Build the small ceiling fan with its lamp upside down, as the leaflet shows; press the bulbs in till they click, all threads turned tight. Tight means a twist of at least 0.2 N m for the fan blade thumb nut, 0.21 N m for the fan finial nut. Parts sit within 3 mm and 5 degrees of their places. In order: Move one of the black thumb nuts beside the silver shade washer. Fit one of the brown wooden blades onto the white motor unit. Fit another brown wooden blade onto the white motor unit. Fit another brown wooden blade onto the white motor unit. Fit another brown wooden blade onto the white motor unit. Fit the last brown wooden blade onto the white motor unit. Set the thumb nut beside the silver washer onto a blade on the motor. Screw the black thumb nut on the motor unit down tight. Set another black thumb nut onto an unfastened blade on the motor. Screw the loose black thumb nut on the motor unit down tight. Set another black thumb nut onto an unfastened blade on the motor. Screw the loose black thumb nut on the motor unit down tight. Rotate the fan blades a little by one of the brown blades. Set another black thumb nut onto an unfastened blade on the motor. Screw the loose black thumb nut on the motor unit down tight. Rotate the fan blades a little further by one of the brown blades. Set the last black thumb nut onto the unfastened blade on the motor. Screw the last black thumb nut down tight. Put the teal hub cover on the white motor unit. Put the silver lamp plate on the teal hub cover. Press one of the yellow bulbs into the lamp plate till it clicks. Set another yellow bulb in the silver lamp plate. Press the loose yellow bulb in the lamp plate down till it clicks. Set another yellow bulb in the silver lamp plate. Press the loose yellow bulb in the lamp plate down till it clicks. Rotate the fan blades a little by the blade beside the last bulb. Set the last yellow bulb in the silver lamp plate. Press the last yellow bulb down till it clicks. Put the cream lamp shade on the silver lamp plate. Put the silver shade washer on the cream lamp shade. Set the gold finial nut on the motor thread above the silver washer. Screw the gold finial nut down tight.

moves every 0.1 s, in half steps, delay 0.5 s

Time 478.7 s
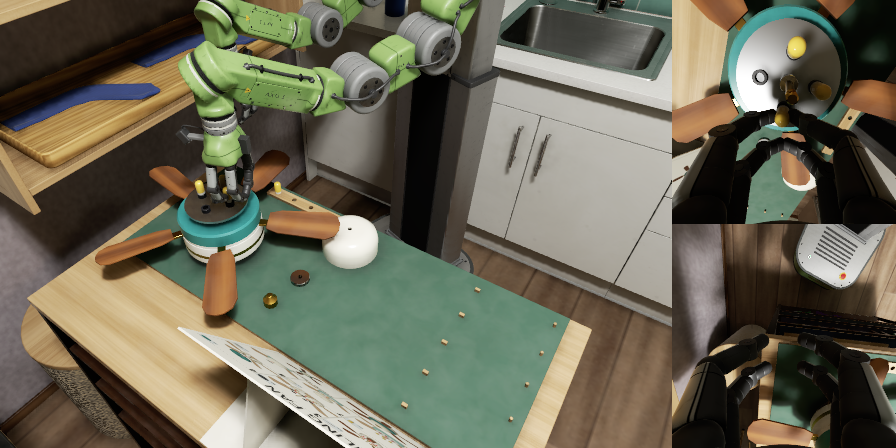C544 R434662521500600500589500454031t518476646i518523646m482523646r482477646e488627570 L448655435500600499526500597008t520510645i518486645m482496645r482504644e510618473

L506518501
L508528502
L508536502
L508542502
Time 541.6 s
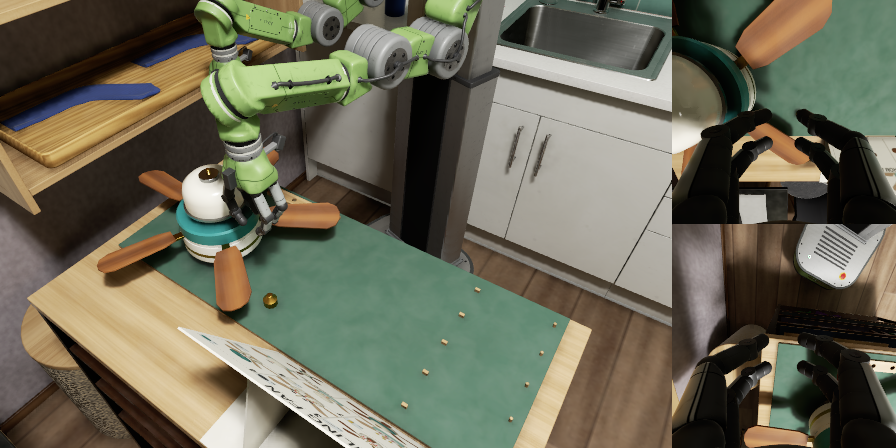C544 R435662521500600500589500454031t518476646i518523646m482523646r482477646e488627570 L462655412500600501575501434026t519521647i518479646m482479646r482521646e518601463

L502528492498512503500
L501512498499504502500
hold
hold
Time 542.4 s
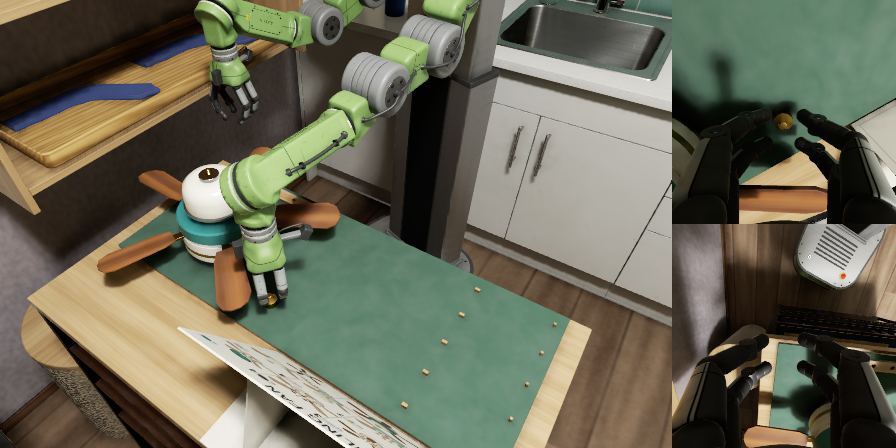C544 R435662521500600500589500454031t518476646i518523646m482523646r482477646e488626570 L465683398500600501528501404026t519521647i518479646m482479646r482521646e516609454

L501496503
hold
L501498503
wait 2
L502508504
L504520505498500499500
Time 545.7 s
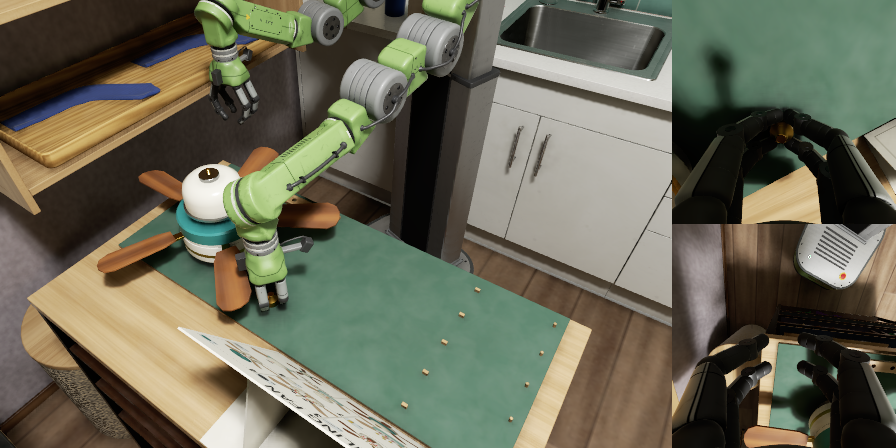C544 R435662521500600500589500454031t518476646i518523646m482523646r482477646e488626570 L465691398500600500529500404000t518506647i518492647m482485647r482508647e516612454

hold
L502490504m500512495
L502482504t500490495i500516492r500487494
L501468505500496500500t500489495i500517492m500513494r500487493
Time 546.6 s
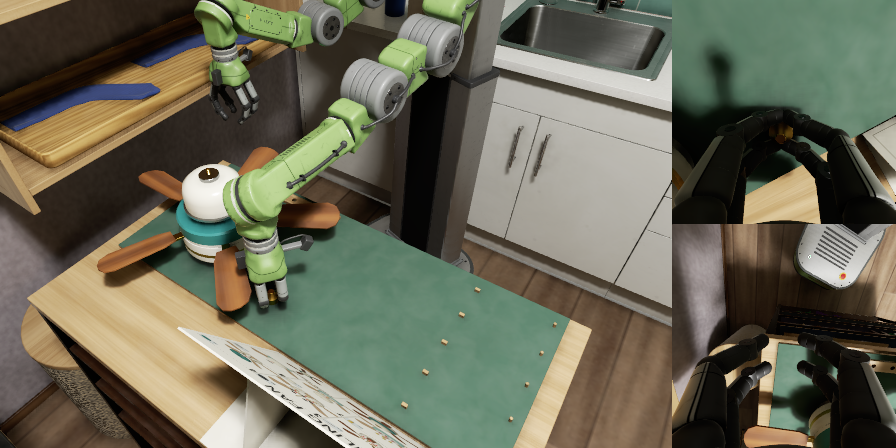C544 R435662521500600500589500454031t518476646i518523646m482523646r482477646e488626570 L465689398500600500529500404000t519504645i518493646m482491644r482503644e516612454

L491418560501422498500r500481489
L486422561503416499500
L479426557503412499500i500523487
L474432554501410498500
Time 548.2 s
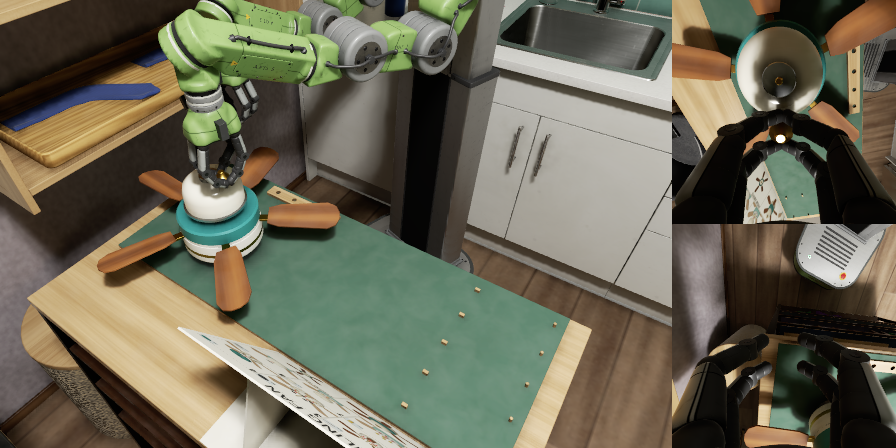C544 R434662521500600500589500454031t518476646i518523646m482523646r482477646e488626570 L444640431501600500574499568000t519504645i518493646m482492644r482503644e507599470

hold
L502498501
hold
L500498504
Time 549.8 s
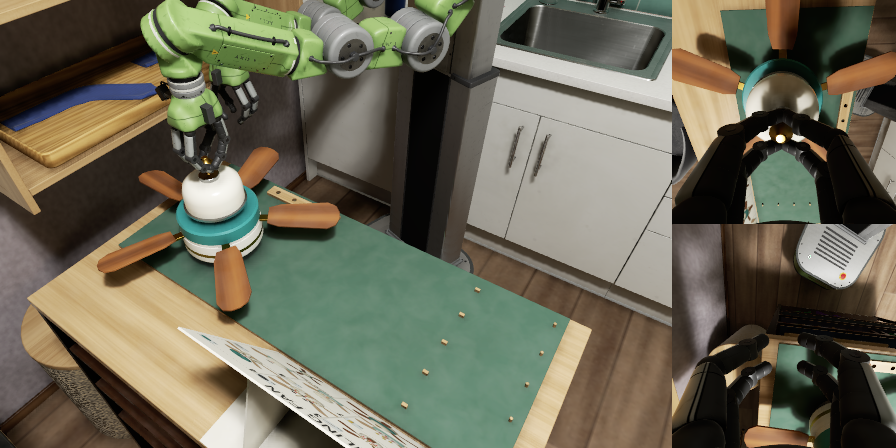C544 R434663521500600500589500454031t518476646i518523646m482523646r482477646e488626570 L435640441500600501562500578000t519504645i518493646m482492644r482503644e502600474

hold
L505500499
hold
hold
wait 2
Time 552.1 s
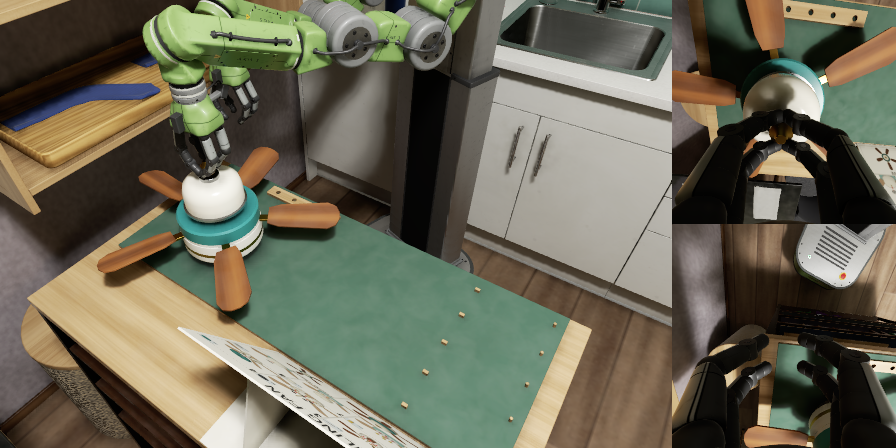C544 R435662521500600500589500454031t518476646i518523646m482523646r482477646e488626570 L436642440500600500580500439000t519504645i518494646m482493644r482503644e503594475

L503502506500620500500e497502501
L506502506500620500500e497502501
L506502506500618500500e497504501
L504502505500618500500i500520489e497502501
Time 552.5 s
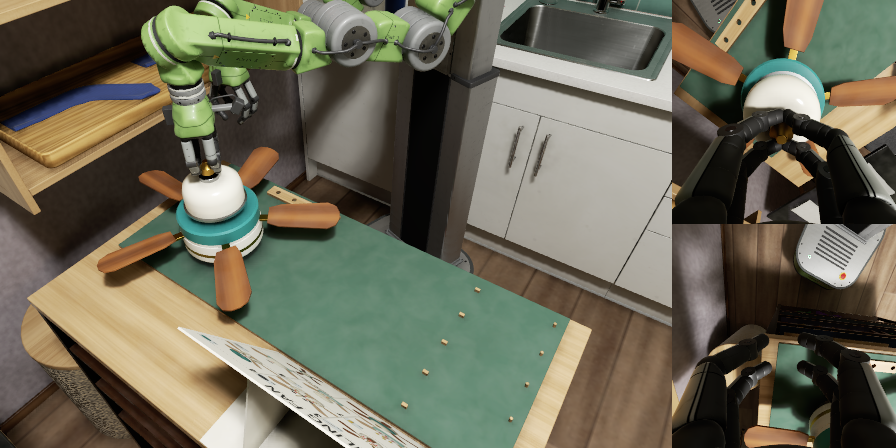C544 R434663521500600500589500454031t518476646i518523646m482523646r482477646e488626570 L435642439500600500505500400000t519504646i518494646m482493644r482504644e503594475

L504500505500620500500e498500499
L504500505500620500500e498500499
L504500505500620500500t499486492r500481489e498502499
L504500505500620500500e498502499
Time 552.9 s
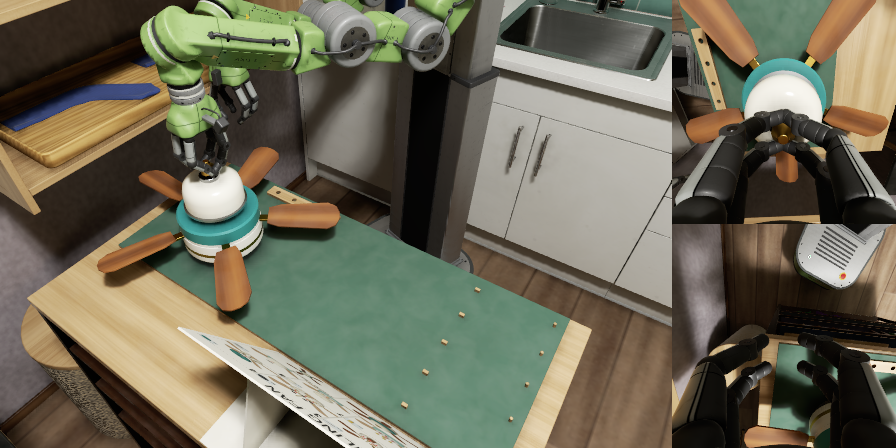C544 R434663521500600500589500454031t518476646i518523646m482523646r482477646e488626570 L435643440500600500426500433000t519502645i518496644m482496643r482502644e503594475

L506500506500618500500e498502499
L507500504502618501500e498500499
L507500504503618499500e499496497
L507500504500620500500i500521488e498496499
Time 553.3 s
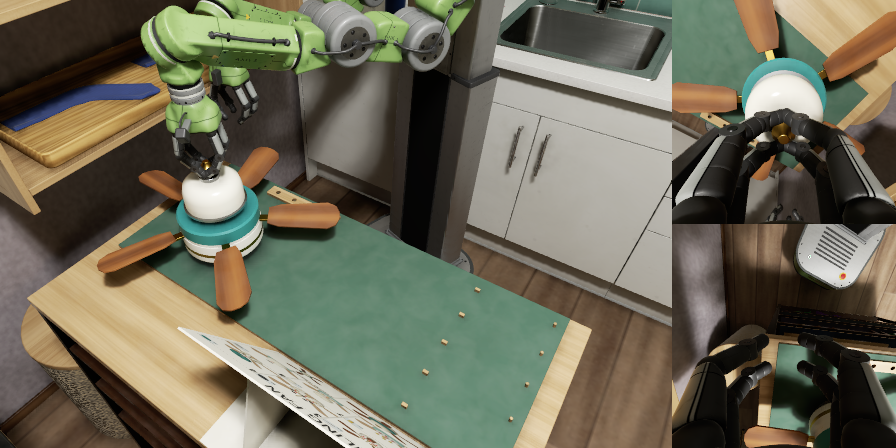C544 R434663521500600500589500454031t518476646i518523646m482523646r482477646e488626570 L435643440500600500401500513000t520502645i518496645m482496643r482503644e503594475

L507502504500612500500i500520489r500481490e500496500
L507500504500572500500t499494496i500512493m500507496r500490494e498494499
Lt499510500i500495499m500492501r500508500e497496498
Lt499520502i500483502m500482504r500520503
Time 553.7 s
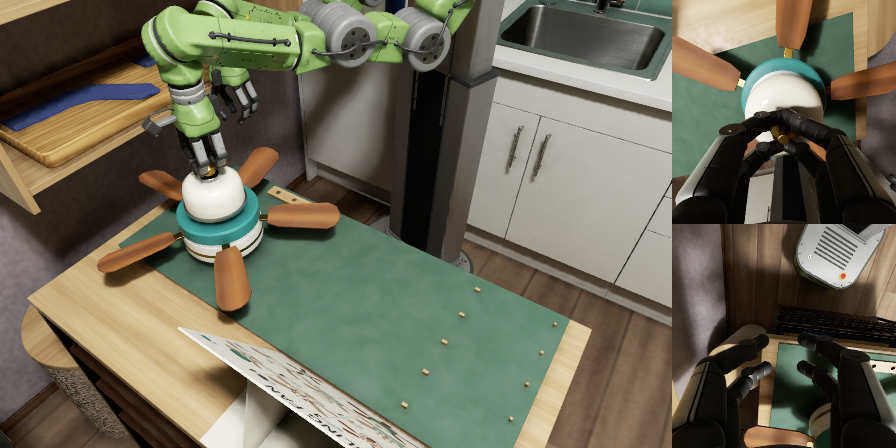C544 R434663521501600500589500454031t518476646i518523646m482523646r482477646e488626570 L435643440500600500438500578000t520502645i518496645m482496643r482503644e503594475

L505500503t499522503i500480503m500480504r500523504
Li500480503m500483503r500519503
L503498502t499505500i500489500m500494500r500508500
Li500496500m500499500r500502500
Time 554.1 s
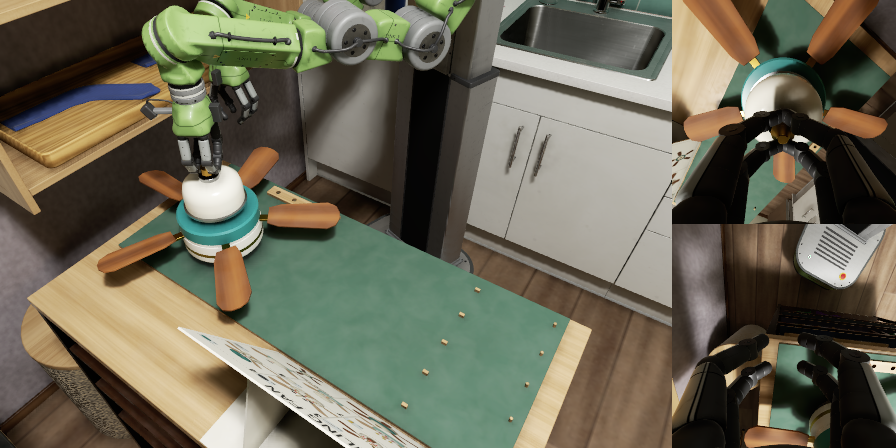C544 R434663521501600500589500454031t518476646i518523646m482523646r482477646e488626570 L435643440500600500508500600000t520502644i518495645m482496643r482501644e504593475

L497498501500502500500t500502500i500499500m500499500r500502500
L485496503500506500500t500503500m500497500
L472496505500508500500r500502500
L479496504500506500500
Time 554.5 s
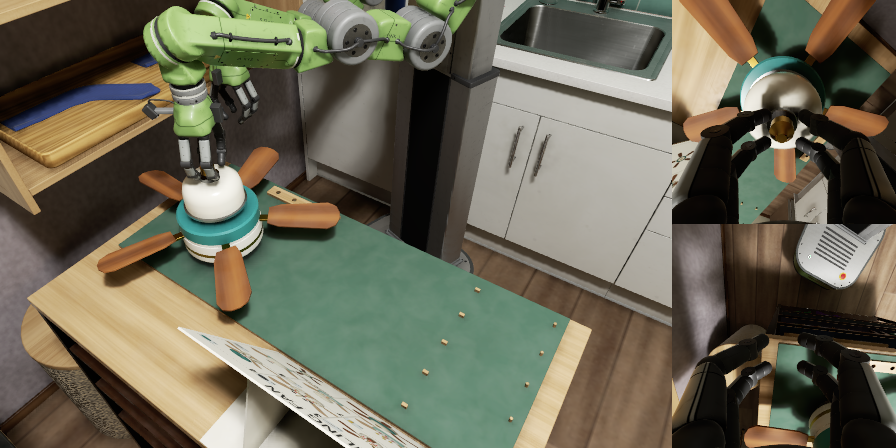C544 R435662521500600500589500454031t518476646i518523646m482523646r482477646e488626570 L436643441500600500508500600032t519524647i518476647m482476647r482524647e504593475

hold
hold
hold
L504500493500452500500
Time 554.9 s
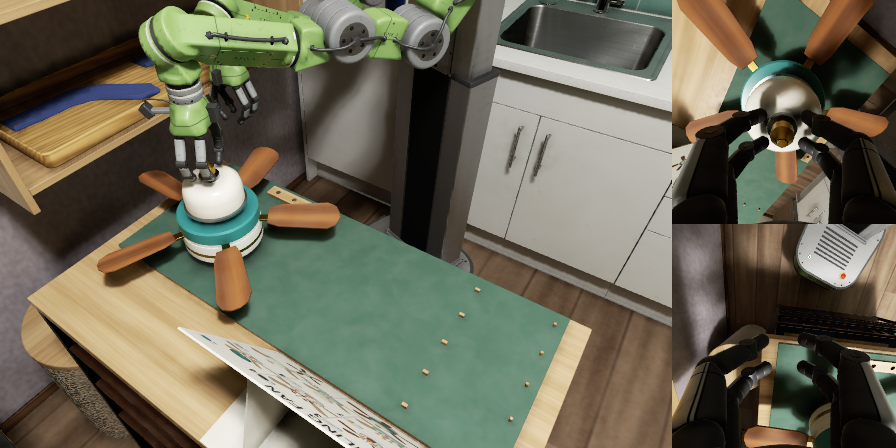C544 R434662521500600500589500454031t518476646i518523646m482523646r482477646e488626570 L433643441500600500511500599037t518526647i518473647m482474647r482526647e502592475

L503500486500402500500
L505498482500384500500
L510498483500382500500
L514498487500382500500
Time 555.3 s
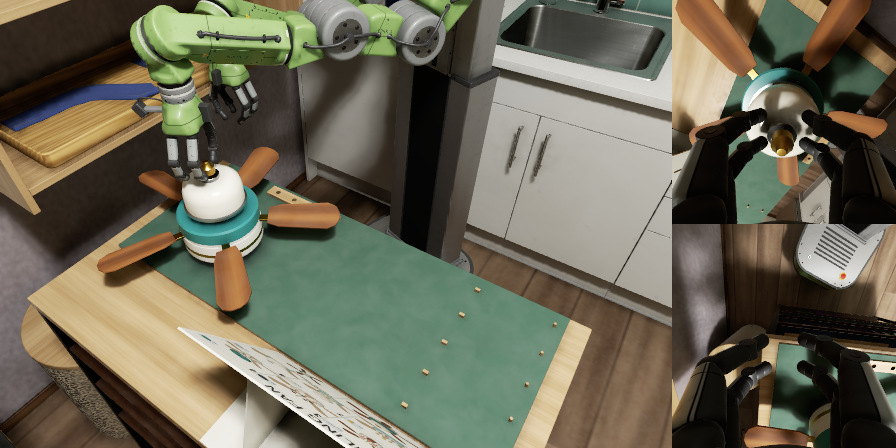C544 R434662521500600500589500454031t518476646i518523646m482523646r482477646e488626570 L431643441500600500513500599038t518527647i518473647m482473647r482527647e500591475

L517498491500382500500
L519498495498382499500
L520498498498382499500
L520500502500382500500
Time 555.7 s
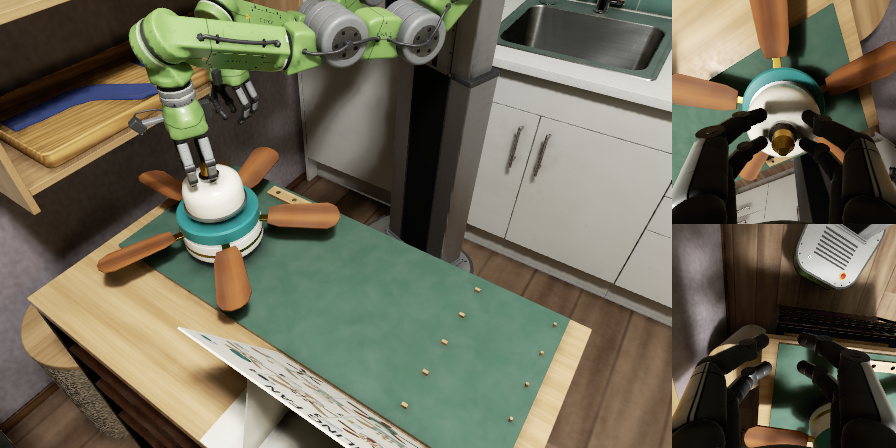C544 R434663521500600500589500454031t518476646i518523646m482523646r482477646e488626570 L431643438501600501448500585038t518527647i518473647m482473647r482527647e499593473

L520500505500382500500
L520500509500384500500
L516498512500384500500
L513498517501382498500
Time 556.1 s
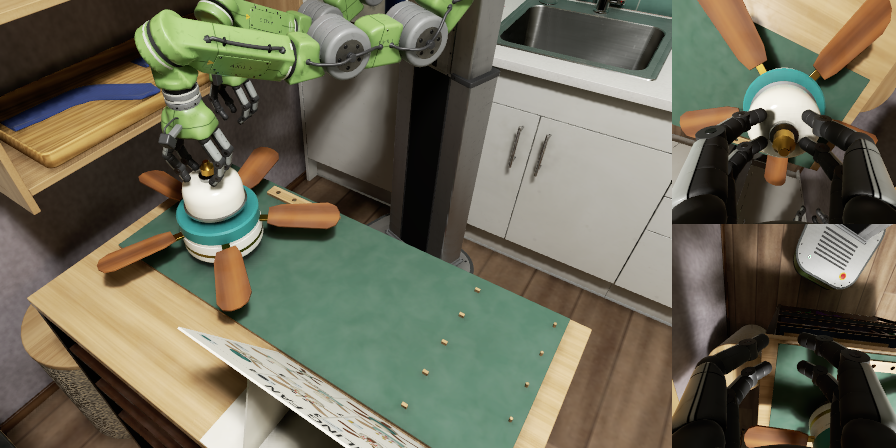C544 R435662521500600500589500454031t518476646i518523646m482523646r482477646e488626570 L435643436500600500401500514038t518527647i518473647m482473647r482527647e500599472

L511498518501382498500
L505498519501384498500
L503498518500382500500
L501498519500382500500
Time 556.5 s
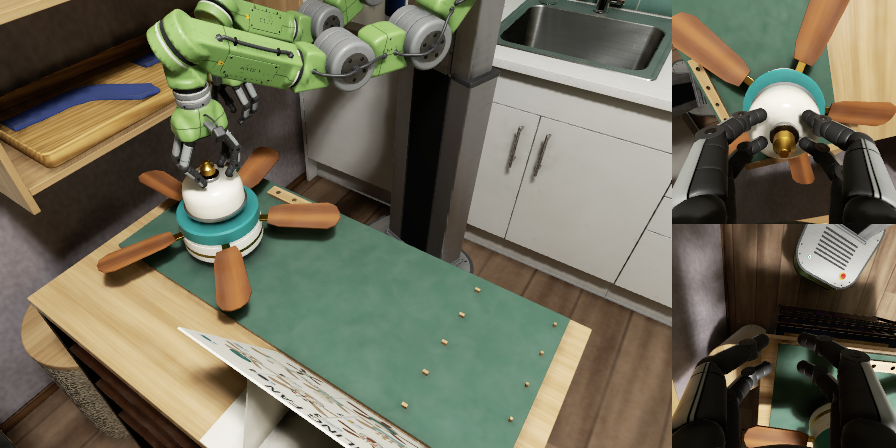C544 R434662521500600500589500454031t518476646i518523646m482523646r482477646e488626570 L438643437499600500426500433038t518527647i518473647m482473647r482527647e502605472

L496498519500382500500
L491498516501382498500
L489500512501382498500
L486498508500382500500
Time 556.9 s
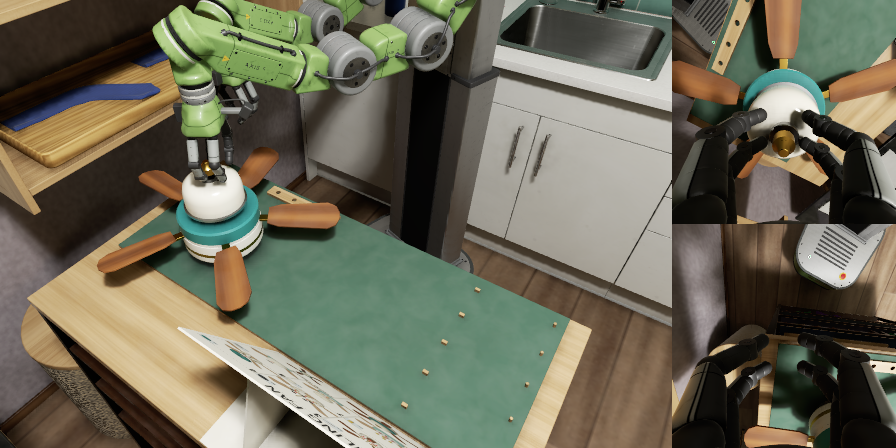C544 R434662521500600500589500454031t518476646i518523646m482523646r482477646e488626570 L439643440500600500505500400038t518527647i518473647m482473647r482527647e503608474

L487498506499382502500
L486496504499382502500
L487498499500382500500t500497500i500504500m500503500r500497500
L487498495500382500500t500492500i500509500m500508500r500491500
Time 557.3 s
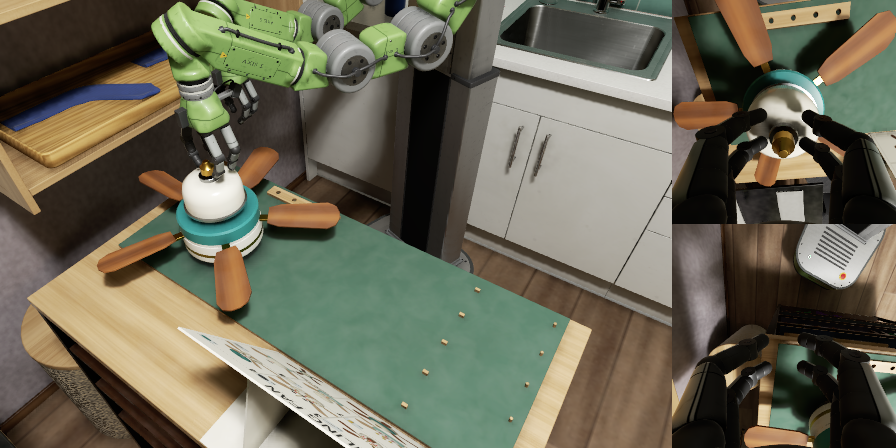C544 R435662521500600500589500454031t518476646i518523646m482523646r482477646e488626570 L438643444501600500580500440038t518527647i518473647m482473647r482527647e503608476

L488498493500388500500t500490500i500506500m500511500r500490500
L494498494499426502500t500495500i500506500m500505500r500495500
L501498498499476502500t500500499i500502499
L510498506499540502500t500495498i500512496m500510496r500489496
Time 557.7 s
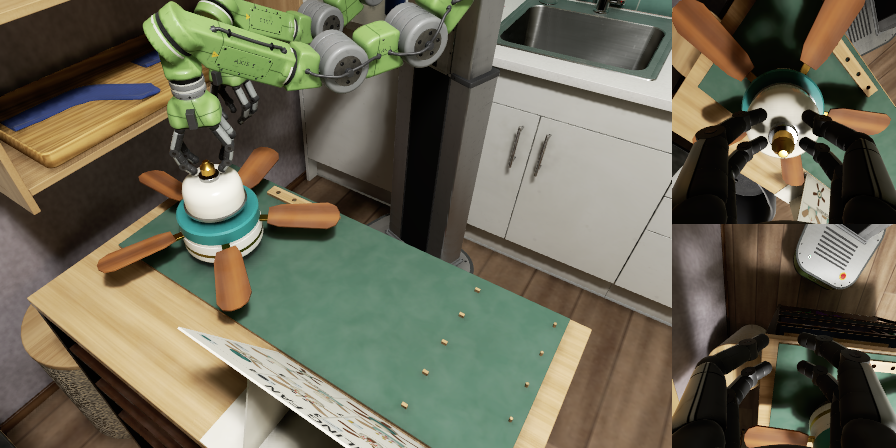C544 R434662521500600500589500454031t518476646i518523646m482523646r482477646e488626570 L434643444500600500597500523038t518527647i518473647m482473647r482527647e500608476

L517498510500590500500t500485494i500524490m500524490r500475489
L520496509500614500500t500476488i500534481m500536480r500463479
L521496507500618500500t500480489i500527483m500538478r500462478
L521496503500618500500t500488493i500516490m500533482r500467482
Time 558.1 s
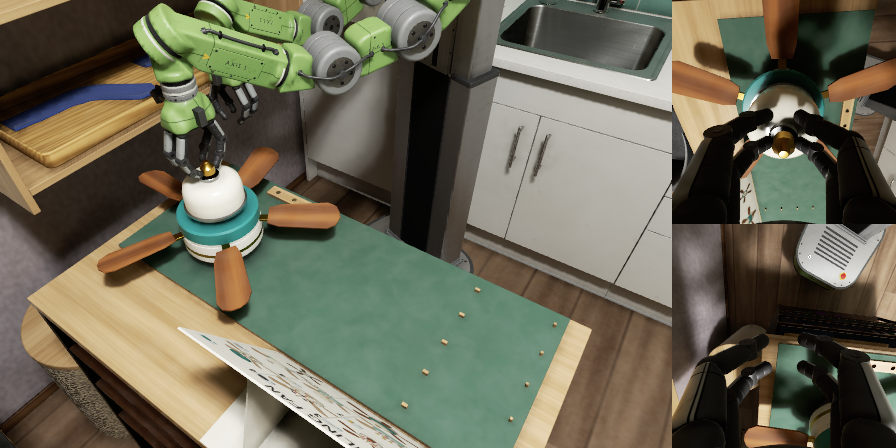C544 R434663521500600500589500454031t518476646i518523646m482523646r482477646e488626570 L431643443500600500563500577021t518518646i518481647m482480647r482520647e496608474

L522496499500618500500t500496498i500506497m500524489r500476489
L519494495500618500500t500503501i500497502m500515495r500485495
L517496491500620500500t500510503i500487505m500505499r500495499
L516496488500618500500t500510503i500487505m500503499r500496499
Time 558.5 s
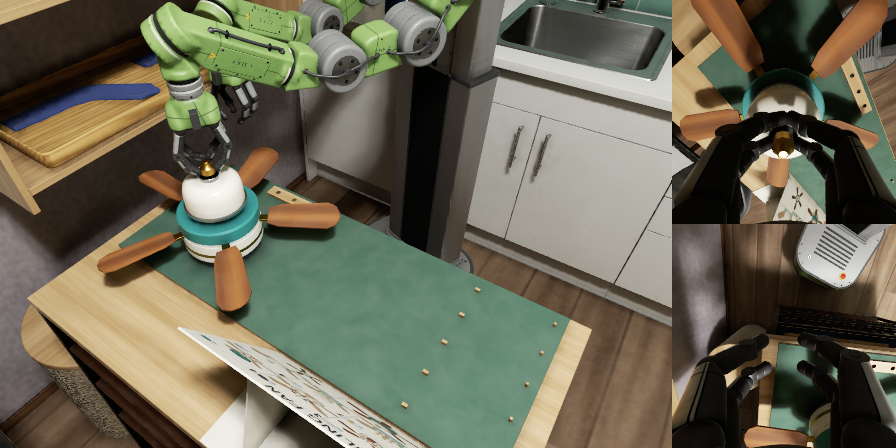C544 R434663521501600500589500454031t518476646i518523646m482523646r482477646e488626570 L434643445500600500597500523000t518508642i518498640m482481646r482518646e499608475

L512496486500618500500t500503501i500495502m500509497r500490497
L509498484500618500500t500488495i500515492m500524489r500476489
L504498484500618500500t500478489i500529482m500536480r500464479
L500496484499618502500t500480490i500527483m500538479r500462478
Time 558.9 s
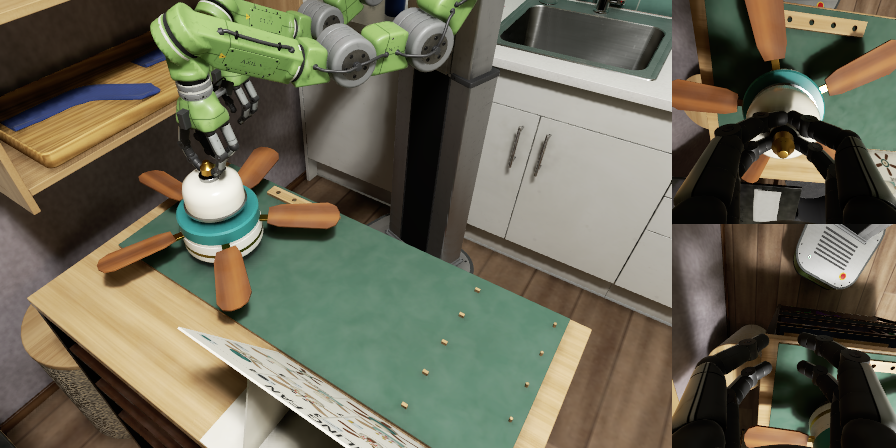C544 R434662521501600500589500454031t518476646i518523646m482523646r482477646e488626570 L437643444500600500586500449000t518509642i518497641m482481646r482518646e503605476

L496496486499618502500t500489494i500515491m500534482r500466481
L493494489499618502500t500496498i500506497m500525489r500475488
L490494490499618502500t500503501i500497502m500515494r500484494e485486489
L488496493500618500500t500510503i500488505m500505498r500494498e483492490
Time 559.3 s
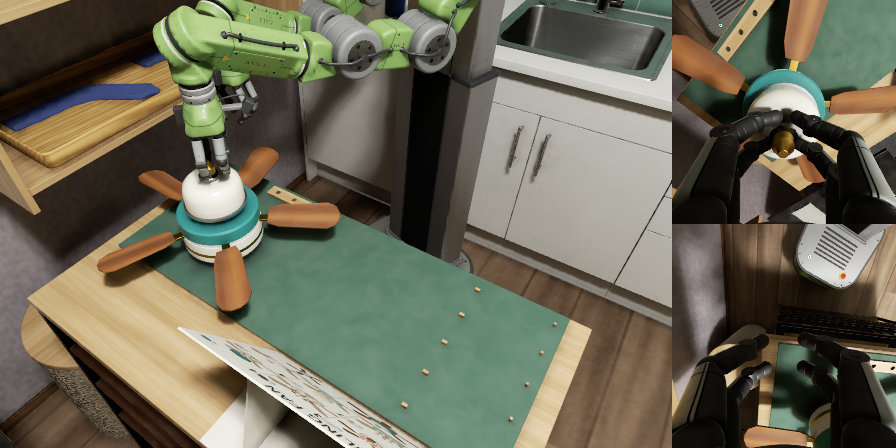C544 R434663521500600500589500454031t518476646i518523646m482523646r482477646e488626570 L440643440500600501504501400000t518510642i518495641m482481646r482518646e506601475

L486496497500618500500t500510504i500486506m500503499r500496499e482492492
L486496501499620502500t500503501i500495502m500509497r500489496e484494496
L486496504501620503500t500488495i500516492m500525489r500474488e486496497
L486496508502618501500t500477488i500531481m500537479r500462478e485492498
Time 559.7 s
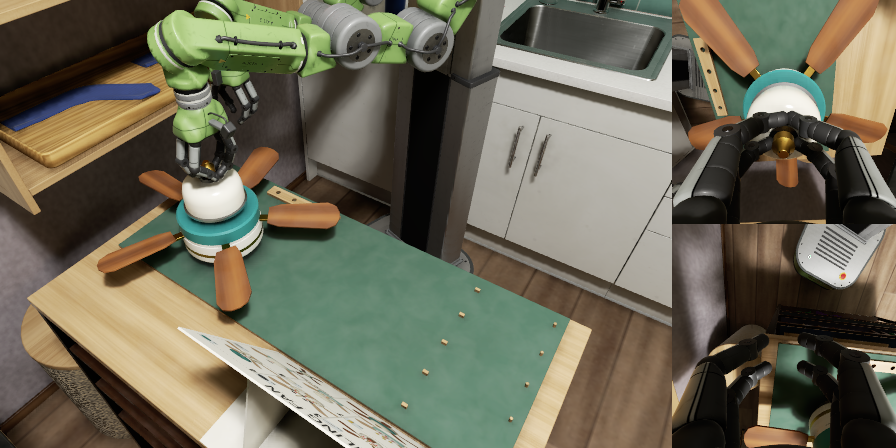C544 R434662521500600500589500454031t518476646i518523646m482523646r482477646e488626570 L438643437500600501426501433000t518509642i518497639m482482646r482518646e505595474

L489496512500618500500i500526484m500537479r500462478e486494501
L491496516499618502500t500489495i500515492m500533483r500465482e489498503
L493494517501612503500t500493497i500509496m500528487r500470486e493496505
L498494512502574501500t500500499i500501499m500520491r500478490e495492501
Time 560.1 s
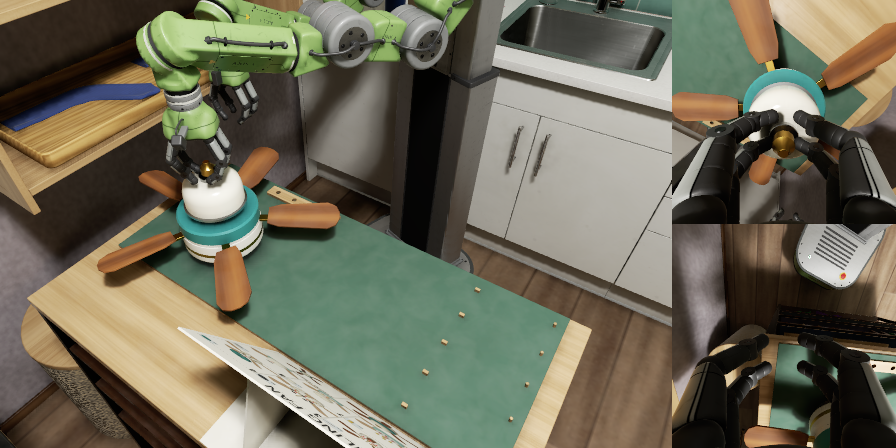C544 R434663521500600500589500454031t518476646i518523646m482523646r482477646e488626570 L434643436500600500401500515013t518516644i518487644m482481646r482519646e502593472

L503496506500532500500t500512503i500485505m500504498r500495497
L503496502500510500500t500520505i500474507m500493501r500507500
L503496502t500518505i500475507m500491501r500509501
Li500485503m500491501r500509501
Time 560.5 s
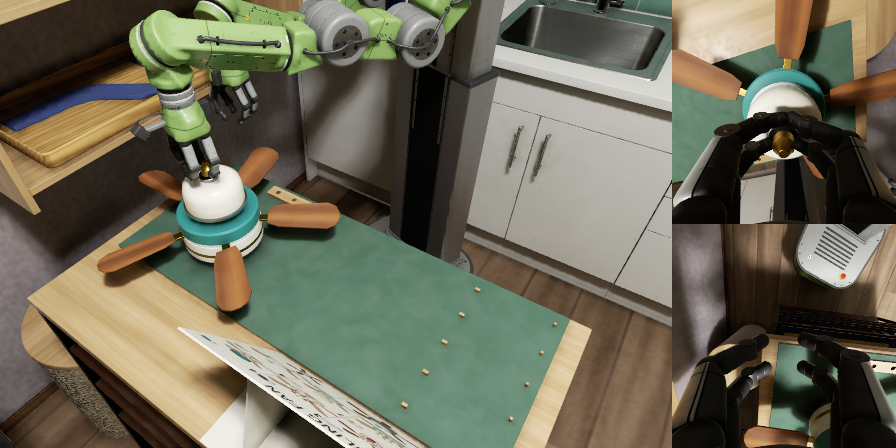C544 R434663521501600500589500454031t518476646i518523646m482523646r482477646e488626570 L431643437501600500439500579000t518508641i518498639m482482646r482518646e499593473

Lt500503500m500495500r500505500
L504500500500492500500i500499500m500499500r500501500
L506500494500452500500t500499500
L511500488500406500500i500501500
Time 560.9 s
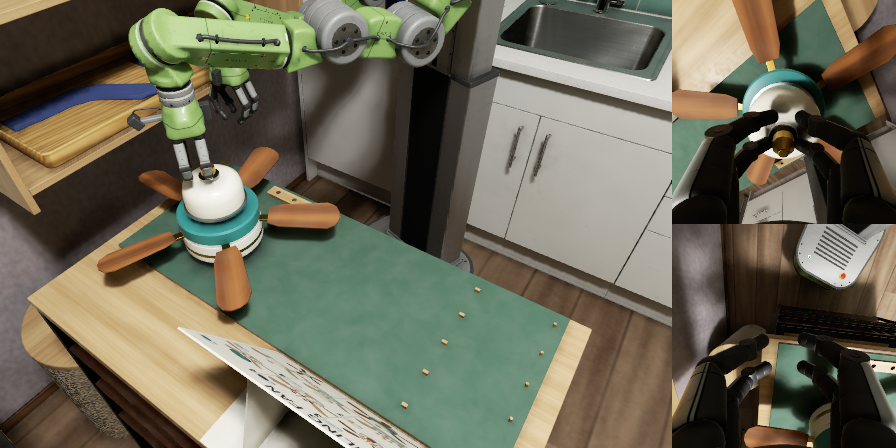C544 R434662521500600500589500454031t518476646i518523646m482523646r482477646e488626570 L431643439500600500470500596026t518523645i518481645m482478646r482521646e499592473

L514498487500386500500
L517498491500382500500
L519498495500382500500t500499500i500501500
L520500498500382500500
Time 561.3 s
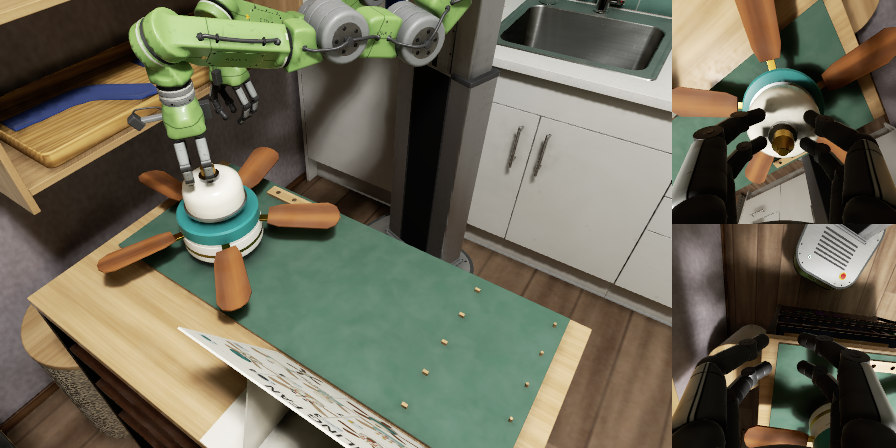C544 R434662521500600500589500454031t518476646i518523646m482523646r482477646e488626570 L431643439500600500464500593041t518529646i518471647m482472647r482527647e499592473

L521500500500382500500
L520498505501382498500
Re497502498 L520498509501382498500e509502505
L515498513499382497500
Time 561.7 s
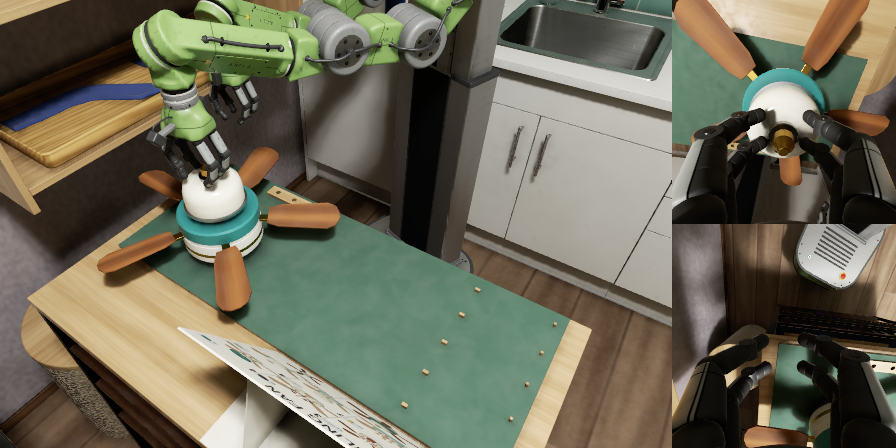C544 R434662521500600500589500454031t518476646i518523646m482523646r482477646e488626570 L433643436500600500407500536040t518528647i518472647m482473647r482527647e500597472

L513498517498382499500
L511500518500382500500
L506498517500384500500
L503498518501384498500
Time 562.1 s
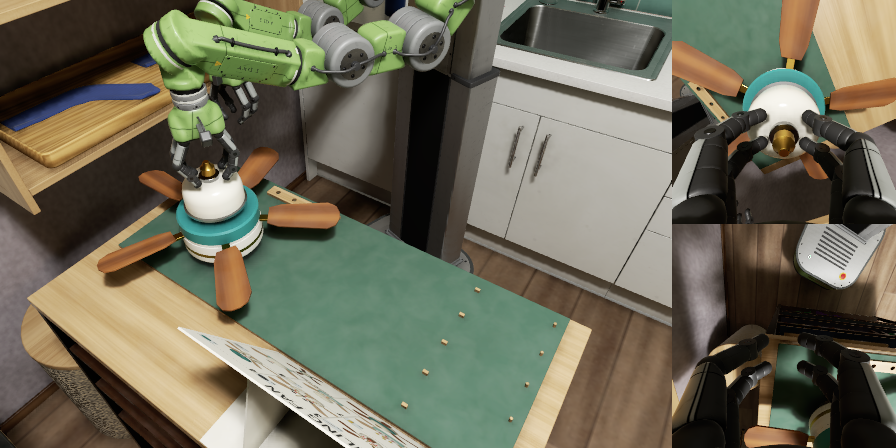C544 R434663521500600500589500454031t518476646i518523646m482523646r482477646e488626570 L437643436500600501413500450038t518527647i518473647m482473647r482527647e502603472

L499498518500382500500
L495498518500382500500
L493498517500382500500
L489498515500382500500
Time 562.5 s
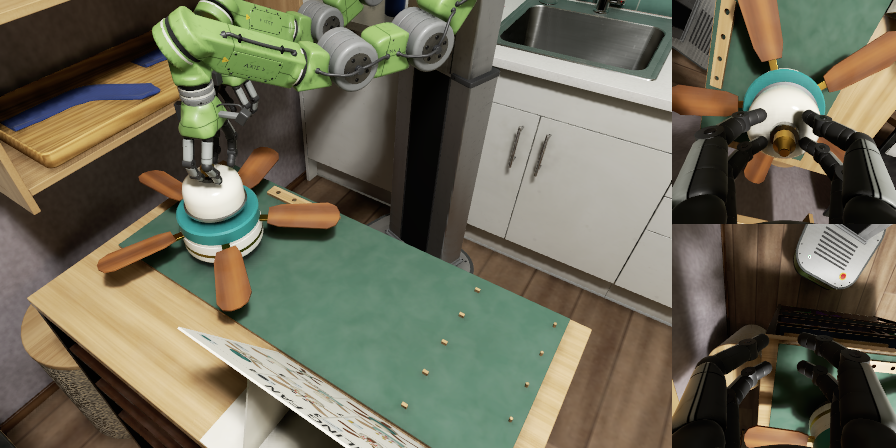C544 R434662521500600500589500454031t518476646i518523646m482523646r482477646e488626570 L439643439500600500483500401038t518527647i518473647m482473647r482527647e504606474

L487498511500382500500
L485498505502382501500
L486498501500382500500
L485498498500382500500t500497500i500503500m500503500r500497500
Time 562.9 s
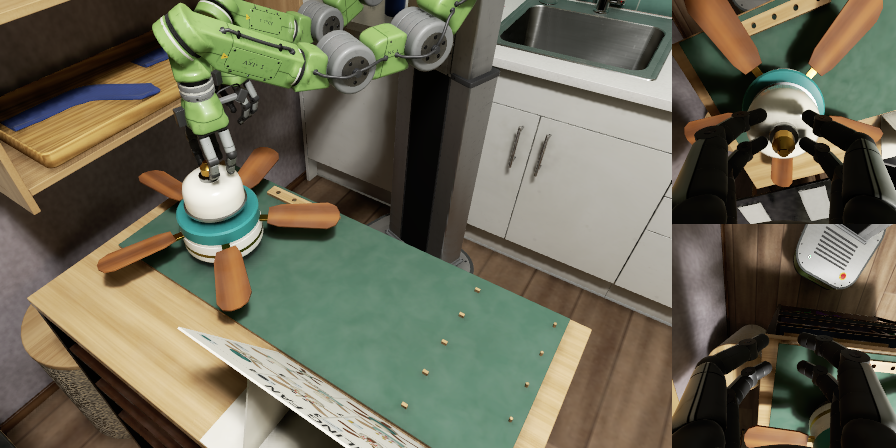C544 R434662521500600500589500454031t518476646i518523646m482523646r482477646e488626570 L438643443500600500565500424038t518527647i518473647m482473647r482527647e503608475

L487496495499382502500t500492500i500509500m500509500r500491500
L491498492499390502500t500497500i500502500m500502500r500498500
L496498495500426500500t500492497i500512496m500512496r500488496
L501498498500474500500t500498500i500503500m500503500r500497500
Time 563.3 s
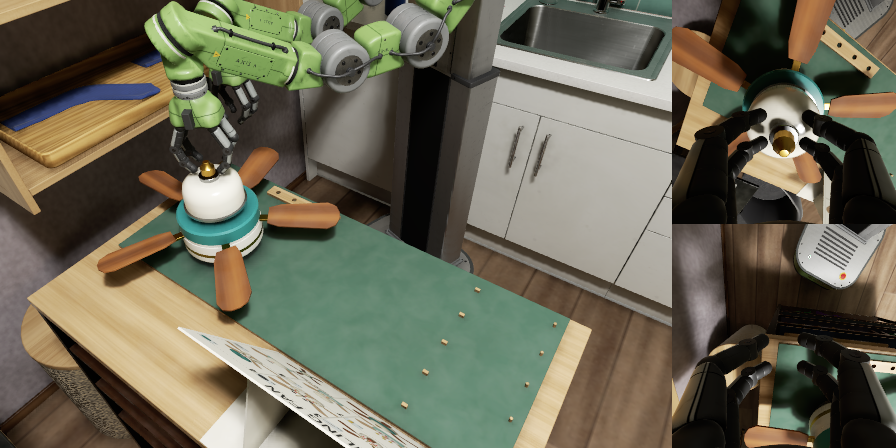C544 R434662521500600500589500454031t518476646i518523646m482523646r482477646e488626570 L435643445500600500600500501038t518527647i518473647m482473647r482527647e500608476

L509498505499538502500t500497501i500504501m500501501r500501501
L517496510499592502500t500499502i500501502m500498501r500501501
L521498512500616500500t500498500i500503499m500504499r500495499
L521498507500618500500t500487495i500520492m500522492r500478492
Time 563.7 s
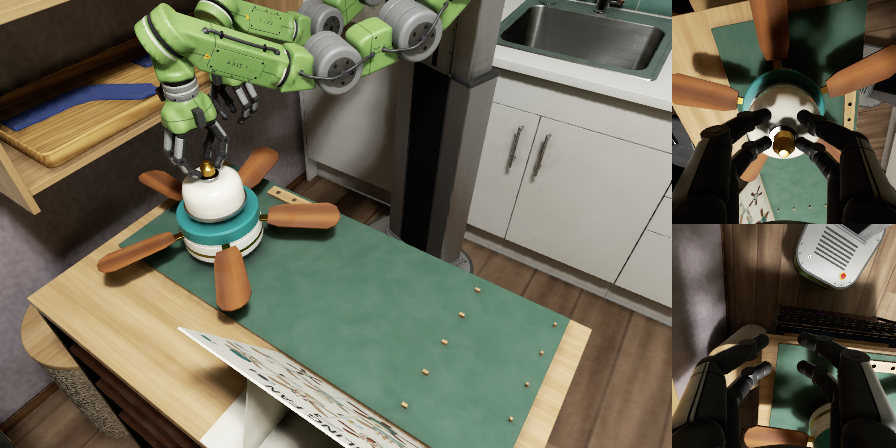C544 R434662521500600500589500454031t518476646i518523646m482523646r482477646e488626570 L432643443500600500572499569027t518522647i518478647m482478647r482522647e497608474

L520498502500618500500t500477489i500532483m500535483r500465483
L520498498500618500500t500476487i500533480m500540477r500461478
L519498495500618500500t500508503i500487505m500502500r500497500
L518498492500618500500t500509504m500502501
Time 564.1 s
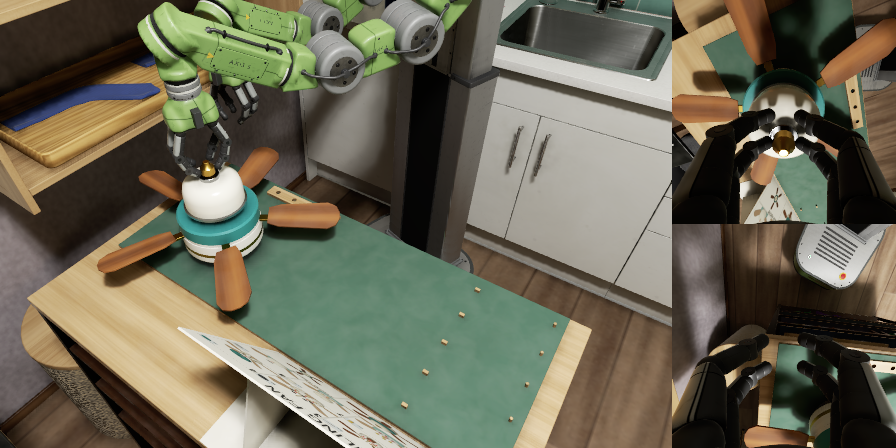C544 R434663521501600500589500454031t518476646i518523646m482523646r482477646e488626570 L433643444500600500590500544019t518518647i518483647m482479647r482522647e498608475

L516498488500618500500i500486505r500496500
L511498485500618500500m500505500
L507500483500618500500i500497501m500506499r500494499
L504500484500618500500m500506498r500493499
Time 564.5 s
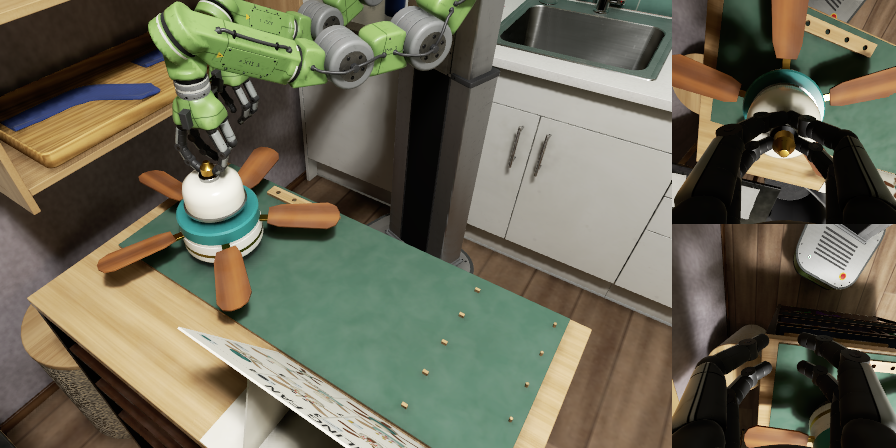C544 R434662521501600500589500454031t518476646i518523646m482523646r482477646e488626570 L437643444500600500591500459000t518508643i518498641m482482646r482518646e502606476

L500500484498618499500i500500501m500507498r500492499
L497500485498618499500i500501500r500491498
L492498486500618500500m500508497
L490500490500618500500r500490497e487486490
